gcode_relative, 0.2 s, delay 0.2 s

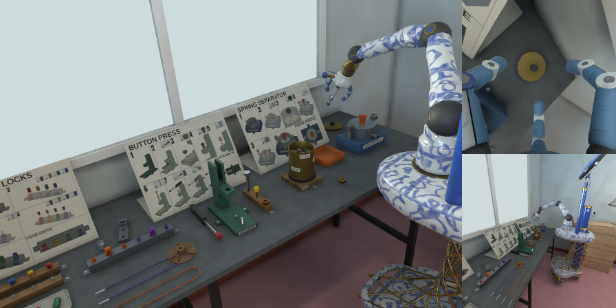R 666 -226 187, 50 -6 -87, 26 -94 21, 88, tips 0 -58 146, 43 25 146, -43 25 146. Base. Camera -393 1140 828, 72 -50 -47, -61 -78 -11

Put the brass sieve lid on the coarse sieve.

G91 G1 X4.9 Y-9.0 Z-29.8 A0.3 B3.2 C-3.0 S59.8
M100 (thumb) 0.0 6.4 0.0
M100 (index) -2.5 -1.2 0.0
M100 (middle) 2.1 -1.2 0.0
